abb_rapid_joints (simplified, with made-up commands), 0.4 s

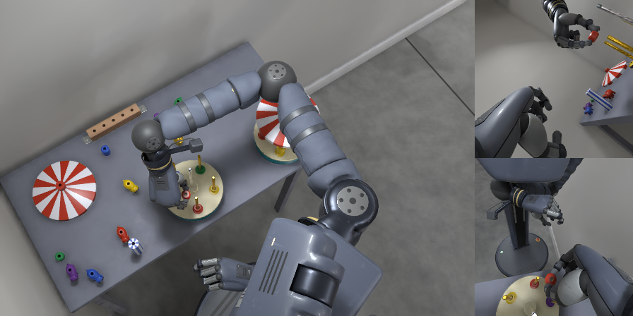R joints 87 30 -90 98 118 -87 -53, 396 -78 985, -13 -31 -94, -61 77 -18, 8, tips 15 31 124, 15 63 125, 7 45 63, -10 43 56, -22 42 51. L joints -21 -2 -75 113 -115 -105 56, 240 44 930, 51 61 -60, -63 -21 -75, 25, tips 16 -19 107, 17 -75 107, 6 -43 74, -10 -40 66, -21 -39 59. Torso joints 706. Base. Camera 104 154 2216, 19 -30 -94, -77 -63 4
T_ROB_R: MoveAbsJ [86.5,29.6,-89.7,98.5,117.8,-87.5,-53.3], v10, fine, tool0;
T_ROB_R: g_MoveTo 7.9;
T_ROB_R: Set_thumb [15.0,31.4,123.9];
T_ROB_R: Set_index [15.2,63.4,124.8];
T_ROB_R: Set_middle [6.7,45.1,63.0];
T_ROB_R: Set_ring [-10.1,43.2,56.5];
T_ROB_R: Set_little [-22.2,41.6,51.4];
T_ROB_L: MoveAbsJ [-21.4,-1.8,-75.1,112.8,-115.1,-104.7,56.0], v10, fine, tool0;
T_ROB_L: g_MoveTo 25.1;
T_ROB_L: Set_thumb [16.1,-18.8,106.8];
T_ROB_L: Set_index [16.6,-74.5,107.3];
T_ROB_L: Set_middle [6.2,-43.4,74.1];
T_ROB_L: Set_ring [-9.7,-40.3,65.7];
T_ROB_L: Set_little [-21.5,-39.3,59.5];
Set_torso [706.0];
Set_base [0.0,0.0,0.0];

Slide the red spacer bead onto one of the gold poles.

T_ROB_R: MoveAbsJ [85.1,32.4,-90.0,102.5,117.2,-88.1,-55.5], v80, fine, tool0;
T_ROB_R: g_MoveTo 0.0;
T_ROB_R: Set_thumb [15.0,36.5,122.9];
T_ROB_R: Set_index [15.9,57.6,124.0];
T_ROB_R: Set_middle [6.7,45.4,62.9];
T_ROB_R: Set_ring [-10.1,43.5,56.2];
T_ROB_R: Set_little [-22.0,41.6,51.2];
T_ROB_L: MoveAbsJ [-21.4,-1.9,-75.1,112.8,-115.2,-104.7,56.1], v10, fine, tool0;
T_ROB_L: g_MoveTo 25.0;
T_ROB_L: Set_thumb [16.1,-19.6,106.8];
T_ROB_L: Set_index [16.6,-74.4,107.3];
T_ROB_L: Set_middle [6.2,-43.6,73.6];
T_ROB_L: Set_ring [-9.7,-40.5,65.7];
T_ROB_L: Set_little [-21.3,-39.3,59.5];
Set_base [0.1,0.0,0.0];
